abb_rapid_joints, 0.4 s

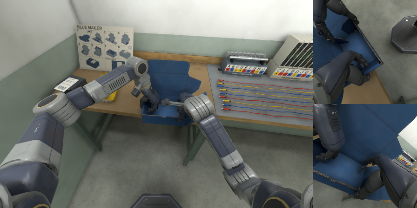R joints 27 32 -53 114 2 -93 41, 508 -117 923, 17 7 -98, 98 -13 16, 96, tips 16 -14 121, 21 107 124, 4 110 123, -13 110 120, -29 107 100. L joints 15 77 -76 63 83 -87 -49, 535 54 898, 4 39 -92, 9 91 40, 24, tips 15 -29 123, 23 -67 125, 6 -69 125, -10 -41 61, -21 -40 55. Torso joints 545. Base. Head 0 48. Camera 112 -1 1405, 67 0 -75, 0 -100 0
T_ROB_R: MoveAbsJ [27.0,32.4,-53.1,113.5,2.0,-92.6,41.2], vmax, fine, tool0;
T_ROB_R: g_MoveTo 96.0;
T_ROB_R: Set_thumb [15.6,-14.5,121.2];
T_ROB_R: Set_index [20.7,106.5,123.8];
T_ROB_R: Set_middle [4.1,109.6,123.3];
T_ROB_R: Set_ring [-12.6,110.1,120.0];
T_ROB_R: Set_little [-28.5,107.1,99.8];
T_ROB_L: MoveAbsJ [14.7,77.5,-76.4,63.3,82.9,-87.2,-49.2], vmax, fine, tool0;
T_ROB_L: g_MoveTo 24.1;
T_ROB_L: Set_thumb [14.6,-29.2,123.3];
T_ROB_L: Set_index [23.5,-67.1,125.1];
T_ROB_L: Set_middle [6.1,-69.4,125.2];
T_ROB_L: Set_ring [-9.7,-40.7,60.7];
T_ROB_L: Set_little [-21.5,-40.0,55.0];
Set_torso [545.2];
Set_base [0.0,0.0,0.0];
Set_head [0.0,48.0];

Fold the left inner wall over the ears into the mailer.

T_ROB_R: MoveAbsJ [26.9,32.5,-52.9,113.0,2.8,-92.8,41.2], vmax, fine, tool0;
T_ROB_R: Set_thumb [14.8,-15.0,121.2];
T_ROB_R: Set_index [20.8,109.4,122.4];
T_ROB_R: Set_middle [4.0,106.8,124.2];
T_ROB_R: Set_ring [-12.5,110.2,119.5];
T_ROB_R: Set_little [-28.3,107.7,99.4];
T_ROB_L: MoveAbsJ [14.9,77.7,-76.4,63.3,82.6,-87.7,-49.3], vmax, fine, tool0;
T_ROB_L: g_MoveTo 4.6;
T_ROB_L: Set_thumb [16.7,-47.6,118.2];
T_ROB_L: Set_index [22.5,-57.0,122.0];
T_ROB_L: Set_middle [6.1,-57.2,121.2];
T_ROB_L: Set_ring [-9.7,-41.3,60.1];
T_ROB_L: Set_little [-21.5,-40.0,54.0];
Set_head [-0.1,47.9];
